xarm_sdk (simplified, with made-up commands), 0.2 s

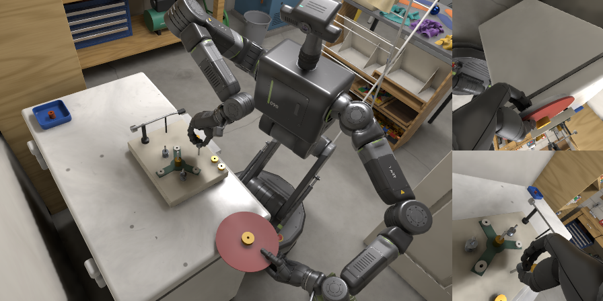R 381 -126 959, 1 -1 -100, 32 -95 2, 14, tips 16 33 125, 24 63 125, 7 61 125, -10 43 56, -22 42 51. L 491 254 856, 4 -97 24, -1 24 97, 10, tips 15 -35 124, 23 -60 125, 6 -60 125, -10 -43 56, -22 -41 51. Base. Camera 914 362 1756, -54 -38 -75, -67 74 10
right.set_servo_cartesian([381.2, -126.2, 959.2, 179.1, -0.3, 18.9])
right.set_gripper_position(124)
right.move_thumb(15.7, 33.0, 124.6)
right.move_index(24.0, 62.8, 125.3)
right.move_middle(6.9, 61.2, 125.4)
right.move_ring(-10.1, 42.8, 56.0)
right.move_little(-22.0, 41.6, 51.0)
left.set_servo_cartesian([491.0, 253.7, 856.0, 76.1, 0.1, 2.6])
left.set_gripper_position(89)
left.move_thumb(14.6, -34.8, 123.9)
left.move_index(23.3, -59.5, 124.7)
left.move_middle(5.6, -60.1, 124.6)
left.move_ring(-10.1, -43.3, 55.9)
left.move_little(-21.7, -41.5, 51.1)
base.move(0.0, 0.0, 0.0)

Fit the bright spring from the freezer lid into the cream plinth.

right.set_servo_cartesian([380.2, -126.3, 941.4, 179.1, -0.3, 18.9])
right.set_gripper_position(0)
right.move_thumb(16.2, 41.0, 122.5)
right.move_index(23.3, 58.2, 124.1)
right.move_middle(6.8, 57.9, 124.1)
right.move_ring(-10.6, 42.4, 56.5)
right.move_little(-21.5, 41.7, 50.8)
left.set_servo_cartesian([491.0, 253.1, 857.7, 75.5, -0.1, 2.5])
left.set_gripper_position(0)
left.move_thumb(21.1, -79.9, 95.9)
left.move_index(18.0, -28.5, 107.6)
left.move_middle(4.0, -34.3, 108.7)
left.move_ring(-10.2, -43.6, 55.6)
left.move_little(-21.1, -40.7, 51.7)
